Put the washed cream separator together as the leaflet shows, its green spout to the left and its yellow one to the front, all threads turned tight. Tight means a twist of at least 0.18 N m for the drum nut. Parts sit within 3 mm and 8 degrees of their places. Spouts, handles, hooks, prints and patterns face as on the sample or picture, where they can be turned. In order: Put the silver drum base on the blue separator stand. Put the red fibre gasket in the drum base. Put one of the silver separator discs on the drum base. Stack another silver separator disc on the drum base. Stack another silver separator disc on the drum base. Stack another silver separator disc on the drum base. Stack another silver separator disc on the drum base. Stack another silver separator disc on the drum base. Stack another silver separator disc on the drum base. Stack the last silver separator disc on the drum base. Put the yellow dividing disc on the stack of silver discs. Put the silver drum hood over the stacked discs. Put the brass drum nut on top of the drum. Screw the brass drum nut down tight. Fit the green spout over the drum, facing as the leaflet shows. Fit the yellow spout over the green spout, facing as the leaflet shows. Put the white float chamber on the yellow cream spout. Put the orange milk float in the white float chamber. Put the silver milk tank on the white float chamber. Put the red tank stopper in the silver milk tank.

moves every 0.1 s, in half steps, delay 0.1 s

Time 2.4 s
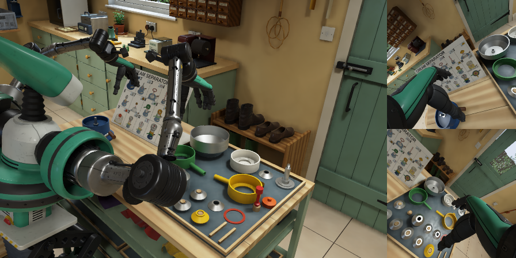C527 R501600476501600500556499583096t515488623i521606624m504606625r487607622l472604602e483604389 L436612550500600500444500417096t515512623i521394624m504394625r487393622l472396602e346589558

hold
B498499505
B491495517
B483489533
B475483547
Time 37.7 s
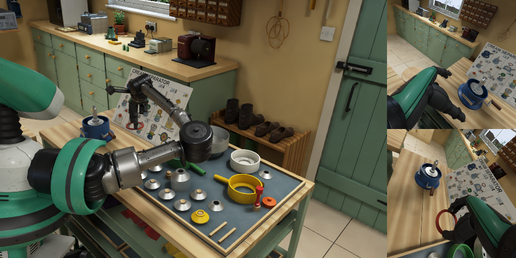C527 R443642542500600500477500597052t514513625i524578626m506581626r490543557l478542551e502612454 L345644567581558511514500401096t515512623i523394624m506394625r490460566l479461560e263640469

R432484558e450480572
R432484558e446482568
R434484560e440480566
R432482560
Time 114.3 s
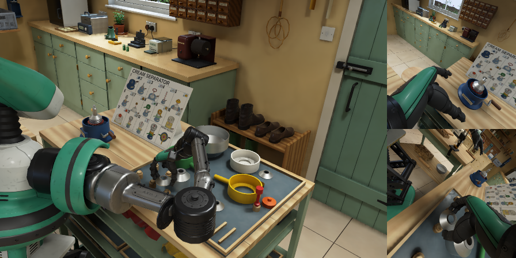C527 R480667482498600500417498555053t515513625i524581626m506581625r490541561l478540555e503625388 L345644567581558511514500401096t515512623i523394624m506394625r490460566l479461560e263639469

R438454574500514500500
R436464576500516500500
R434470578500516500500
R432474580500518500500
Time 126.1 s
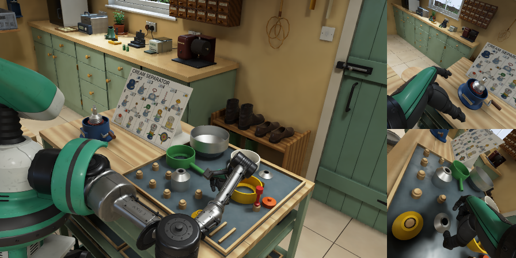C527 R527676467499600500467499594038t515510614i515583615m506544575r490540566l479539559e495634375 L345644567581558511514500401096t515512623i523394624m506394625r490460566l479461560e263639469

hold
hold
R500518498
R502534494498500498500
R502538494
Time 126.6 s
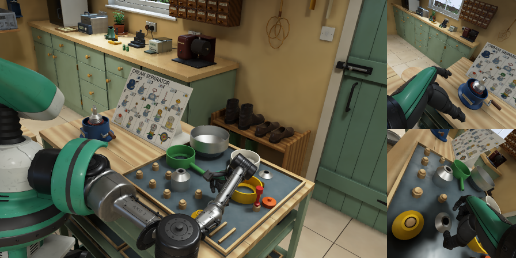C527 R528680466500600500467500594038t515510614i515583615m506544575r490540566l479539559e494634375 L345644567581558511514500401096t515512623i523394624m506394625r490460566l479461560e263639469

R500530498
R500524500
R500518500
R500514498t500503496i500497496
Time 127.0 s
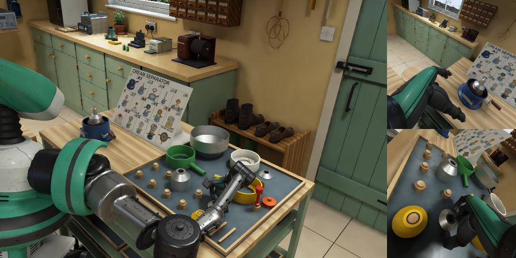C527 R528684466501600500467500594038t515510614i515583615m506544575r490540566l479539559e494634375 L345644567581558511514500401096t515512623i523394624m506394625r490460566l479461560e263639469

Rt501505494i501495493
Rt501505494i501494494
Rt501504496i501495497
Rt500504500m500500499
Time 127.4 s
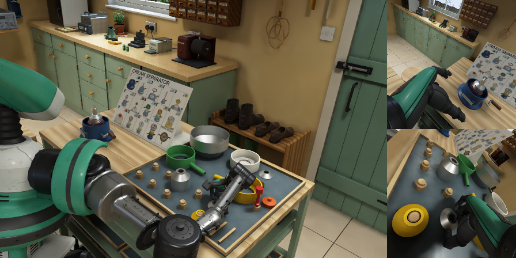C527 R528686466500600499467501594032t516515608i516579608m506544575r490540566l479539559e494634375 L345645567581558511514500401096t515512623i523394624m506394625r490460566l479461560e263640469

Rt500512498i501487497m500500497r500500498l500501498
Rt501520496i503480494r500500497
Rt502524494i504477492m500500497r500500497l501500497
Rm500500497r500500497l501500498
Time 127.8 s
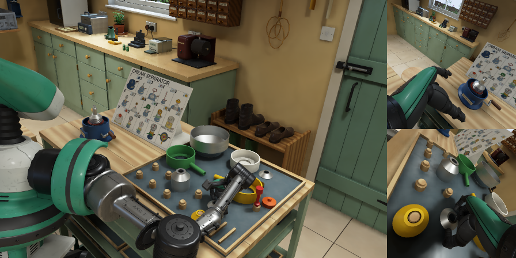C527 R528686466501600499467501594032t516515609i516579609m506544571r490540563l479540557e494634375 L345644567581558511514500401096t515512623i523394624m506394625r490460566l479461560e263639469

Rm500500497r500500497l501500498
Rt501524492m500500497r500500497l500500498
Rm500500497r500500497l500500498
hold
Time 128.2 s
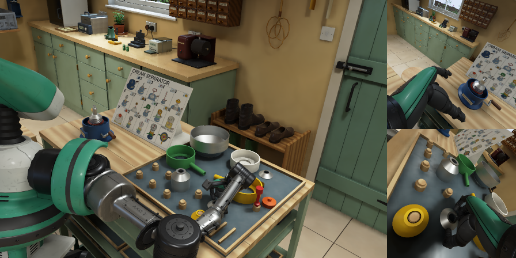C527 R528686466501600499467501594031t516516609i515579609m506544568r490540560l479540554e494634375 L345644567581558511514500401096t515512623i523394624m506394625r490460566l479461560e263639469

Rm500500497r500501497l500501498
R500492502
R500478502m500500497l500501498
R496462504
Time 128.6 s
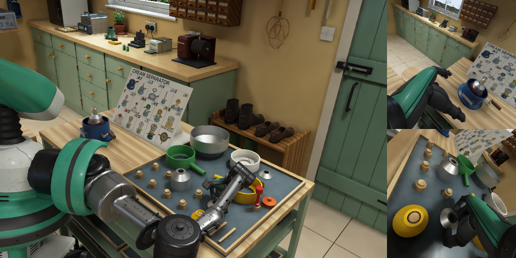C527 R528684466500600499467501594031t516516609i515580609m506544564r491541557l479541552e494634375 L345644567581558511514500401096t515512623i523394624m506394625r490460566l479461560e263639469

R490450510i504476490m500501498r499501499l500501499
R477442527500502500500e510500512
R461438547
R450446562r500502499
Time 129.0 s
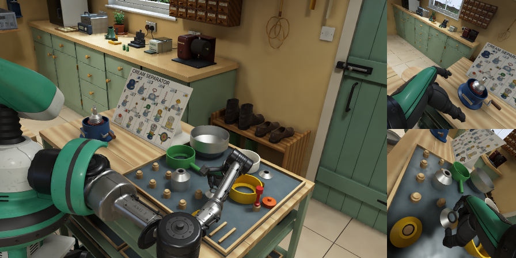C527 R524674470500600500468501595031t516516609i515580609m506545562r490542556l478542551e495633376 L345644567581558511514500401096t515512623i523394624m506394625r490460566l479461560e263639469

R444458570
R440468574500502502500
R438476574
R438480574502502500500
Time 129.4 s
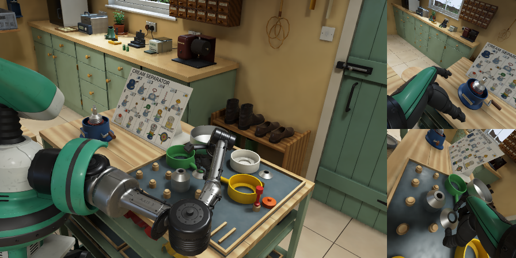C527 R510664488500600499469501595031t516516609i515580609m506545562r490543556l478542551e503629386 L345644567581558511514500401096t515512623i523394624m506394625r490460566l479461560e263639469

R438482576
R440484576
R438484576500502500500
R438482576
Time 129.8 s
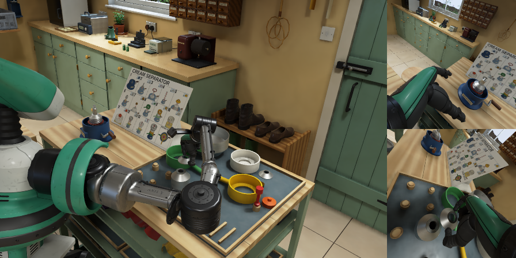C527 R499661503500600499469501595031t516516609i515580609m506545562r490543556l478542551e507627397 L345644567581558511514500401096t515512623i523394624m506394625r490460566l479461560e263639469

R438484574502502500500
R438484574502502500500
R436482572
R434484570500502500500
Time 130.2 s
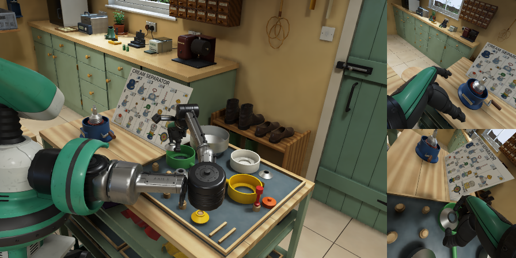C527 R483657521500600499471500596031t516516609i515580609m506545562r490543556l478542551e511625419 L345644567581558511514500401096t515512623i523394624m506394625r490460566l479461560e263639469

R432484570e497482584
R428482568502502500500
R428480566
R426486562502502500500
